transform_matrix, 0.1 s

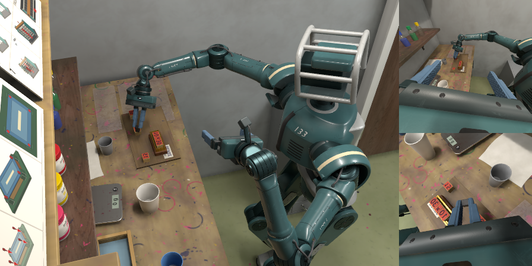R 609 -343 102, 32 56 -77, 87 -49 1, 15. L 396 116 453, 17 -92 -36, -96 -7 -27, 110. Base. Camera 677 973 1387, -16 -68 -72, -97 25 -1
right matrix: 0.370 0.874 0.316 0.609 0.671 -0.486 0.559 -0.343 0.643 0.005 -0.766 0.102; gripper: 0.015
left matrix: -0.222 -0.961 0.167 0.396 -0.392 -0.069 -0.917 0.116 0.893 -0.269 -0.361 0.453; gripper: 0.110
base: 0.000 0.000 0.000

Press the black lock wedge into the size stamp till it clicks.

right matrix: 0.202 0.965 0.165 0.583 0.741 -0.260 0.619 -0.340 0.641 -0.003 -0.768 0.102; gripper: 0.008
left matrix: -0.222 -0.961 0.167 0.396 -0.393 -0.069 -0.917 0.116 0.893 -0.269 -0.362 0.453
